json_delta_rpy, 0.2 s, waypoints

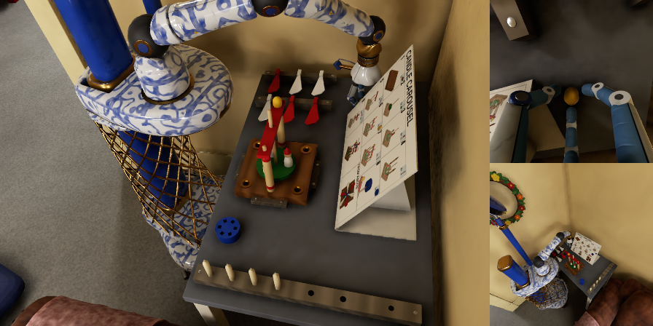R 539 335 800, 0 -1 -100, 47 88 -1, 39, tips 0 -27 147, 24 13 147, -25 14 146. Base. Camera 839 -630 1694, -43 49 -75, 84 52 -14

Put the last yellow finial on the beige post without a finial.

{"arm": {"position": {"x": 0.2, "y": 0.2, "z": -4.5}, "rotation": {"roll": 0.1, "pitch": -0.1, "yaw": 0.0}, "grip": 0.22, "thumb": {"thumb_x": 0.0, "thumb_y": 5.0, "thumb_z": 0.0}, "index": {"index_x": -5.0, "index_y": -2.0, "index_z": 0.0}, "middle": {"middle_x": 2.4, "middle_y": -1.1, "middle_z": 0.0}}}
